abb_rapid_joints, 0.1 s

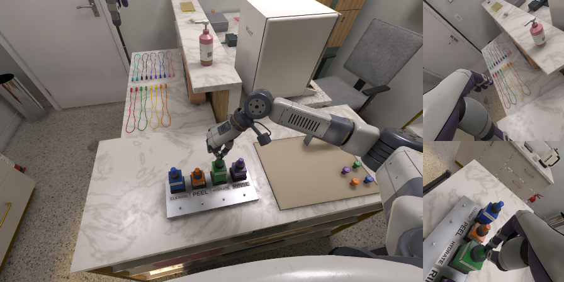R joints 55 48 -65 106 91 -65 -42, 464 -112 175, 1 1 -100, 0 100 1, 0, tips 13 39 124, 19 49 125, 6 44 70, -10 41 62, -21 40 57. L joints 106 21 -65 78 66 -102 51, 615 82 561, 0 0 -100, -100 0 0, 96, tips 15 12 123, 21 -106 124, 4 -106 125, -13 -107 122, -28 -104 102. Torso joints 802. Base. Camera 120 -14 688, 62 -13 -77, -20 -98 0
T_ROB_R: MoveAbsJ [55.4,47.6,-65.4,106.5,91.4,-64.6,-41.5], vmax, fine, tool0;
T_ROB_R: g_MoveTo 0.0;
T_ROB_R: Set_thumb [13.3,38.6,124.1];
T_ROB_R: Set_index [18.8,48.9,124.9];
T_ROB_R: Set_middle [6.1,43.5,69.8];
T_ROB_R: Set_ring [-9.7,40.8,62.2];
T_ROB_R: Set_little [-21.2,39.6,56.6];
T_ROB_L: MoveAbsJ [105.8,20.5,-64.6,78.2,66.5,-102.1,50.7], vmax, fine, tool0;
T_ROB_L: g_MoveTo 96.0;
T_ROB_L: Set_thumb [15.1,12.0,123.1];
T_ROB_L: Set_index [21.1,-105.7,124.2];
T_ROB_L: Set_middle [4.0,-106.2,125.3];
T_ROB_L: Set_ring [-12.5,-106.9,121.5];
T_ROB_L: Set_little [-28.1,-104.4,102.2];
Set_torso [801.7];
Set_base [0.0,0.0,0.0];

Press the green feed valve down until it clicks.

T_ROB_R: MoveAbsJ [56.5,47.9,-64.9,108.0,91.8,-66.1,-39.7], vmax, fine, tool0;
T_ROB_R: Set_thumb [15.3,49.5,122.0];
T_ROB_R: Set_index [18.8,40.9,121.9];
T_ROB_R: Set_middle [6.0,43.5,69.5];
T_ROB_R: Set_ring [-9.7,40.9,61.6];
T_ROB_R: Set_little [-21.5,39.5,55.6];
T_ROB_L: MoveAbsJ [106.0,20.6,-64.5,78.4,66.6,-102.4,50.8], vmax, fine, tool0;
Set_torso [800.8];
Set_base [0.0,-0.1,0.0];
